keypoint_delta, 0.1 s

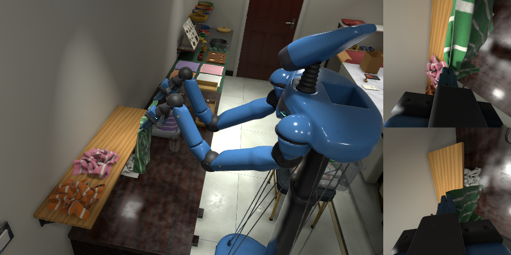R -132 786 1380, -66 74 11, 74 67 -8, 2. L -172 811 1140, -66 74 11, 73 67 -13, 3. Base. Camera 1247, 4 57 82, 100 -7 0

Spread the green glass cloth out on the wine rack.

R496502500499500500506506500 L495506500501499500508506499 B500500500
